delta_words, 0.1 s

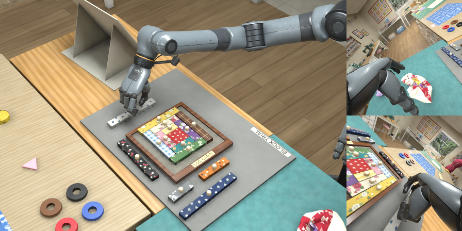R -114 1065 1105, -3 100 -5, -55 -6 -83, 13, tips 18 26 108, 26 66 109, 6 44 74, -13 41 66. L 403 826 754, 0 100 0, 58 0 81, 96, tips 17 13 122, 29 -106 123, 6 -107 125, -18 -107 121. Camera 1114, 0 70 71, 100 0 0

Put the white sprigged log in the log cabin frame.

R left 22 down 2 away 12 tipnear 1 ccw 7 close 1t500501500i500500500m500500500r500500500 L near 1 tipaway 0
